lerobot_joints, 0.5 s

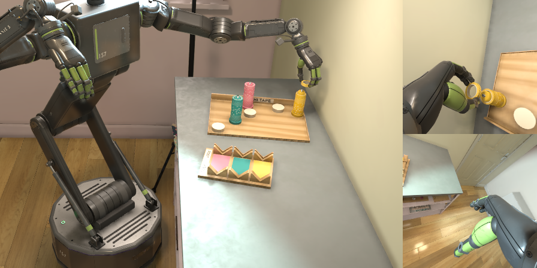R joints 117 81 -71 117 93 -98 36, 375 -359 413, 0 0 -100, 100 0 0, 96, tips 15 -12 123, 21 106 124, 4 106 125, -13 107 122, -28 104 102. L joints 61 50 -19 42 61 -71 -39, 590 579 166, 3 6 -100, -98 17 -2, 36, tips 16 -21 124, 23 -72 125, 6 -72 126, -10 -43 56, -22 -42 51. Torso joints 411. Base. Camera 1393 -1064 1081, -52 65 -56, 75 65 5
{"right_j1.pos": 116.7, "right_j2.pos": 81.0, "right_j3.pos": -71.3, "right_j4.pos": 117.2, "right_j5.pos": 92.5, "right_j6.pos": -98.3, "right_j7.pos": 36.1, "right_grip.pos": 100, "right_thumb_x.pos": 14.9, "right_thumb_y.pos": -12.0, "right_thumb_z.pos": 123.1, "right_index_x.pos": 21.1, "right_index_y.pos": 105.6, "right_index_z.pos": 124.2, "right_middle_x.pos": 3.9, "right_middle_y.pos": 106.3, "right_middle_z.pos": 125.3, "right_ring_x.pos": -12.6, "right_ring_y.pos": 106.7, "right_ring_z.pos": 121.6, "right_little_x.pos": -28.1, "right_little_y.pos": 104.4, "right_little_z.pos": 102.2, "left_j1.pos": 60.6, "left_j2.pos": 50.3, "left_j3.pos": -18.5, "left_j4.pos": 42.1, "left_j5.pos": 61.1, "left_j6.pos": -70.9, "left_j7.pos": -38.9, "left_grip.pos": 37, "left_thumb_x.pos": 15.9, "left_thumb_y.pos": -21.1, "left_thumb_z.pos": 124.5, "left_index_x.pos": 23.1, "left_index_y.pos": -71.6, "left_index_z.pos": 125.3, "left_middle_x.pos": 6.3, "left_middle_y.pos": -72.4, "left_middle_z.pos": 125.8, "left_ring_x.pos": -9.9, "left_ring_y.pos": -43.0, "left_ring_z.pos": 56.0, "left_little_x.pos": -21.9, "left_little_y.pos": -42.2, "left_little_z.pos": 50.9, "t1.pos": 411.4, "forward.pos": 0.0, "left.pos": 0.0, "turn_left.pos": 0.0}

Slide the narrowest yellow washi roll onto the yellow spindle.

{"right_j1.pos": 116.7, "right_j2.pos": 81.0, "right_j3.pos": -71.4, "right_j4.pos": 117.1, "right_j5.pos": 92.5, "right_j6.pos": -98.2, "right_j7.pos": 36.1, "right_grip.pos": 100, "right_thumb_x.pos": 14.9, "right_thumb_y.pos": -12.0, "right_thumb_z.pos": 123.1, "right_index_x.pos": 21.1, "right_index_y.pos": 105.6, "right_index_z.pos": 124.2, "right_middle_x.pos": 3.9, "right_middle_y.pos": 106.3, "right_middle_z.pos": 125.3, "right_ring_x.pos": -12.6, "right_ring_y.pos": 106.7, "right_ring_z.pos": 121.6, "right_little_x.pos": -28.2, "right_little_y.pos": 104.3, "right_little_z.pos": 102.2, "left_j1.pos": 52.5, "left_j2.pos": 52.0, "left_j3.pos": -16.3, "left_j4.pos": 49.1, "left_j5.pos": 63.0, "left_j6.pos": -69.1, "left_j7.pos": -36.0, "left_grip.pos": 21, "left_thumb_x.pos": 15.9, "left_thumb_y.pos": -29.6, "left_thumb_z.pos": 123.2, "left_index_x.pos": 22.6, "left_index_y.pos": -68.2, "left_index_z.pos": 124.8, "left_middle_x.pos": 6.3, "left_middle_y.pos": -67.4, "left_middle_z.pos": 124.8, "left_ring_x.pos": -10.0, "left_ring_y.pos": -43.2, "left_ring_z.pos": 56.0, "left_little_x.pos": -21.6, "left_little_y.pos": -42.2, "left_little_z.pos": 50.8, "t1.pos": 411.4, "forward.pos": 0.0, "left.pos": 0.0, "turn_left.pos": 0.0}
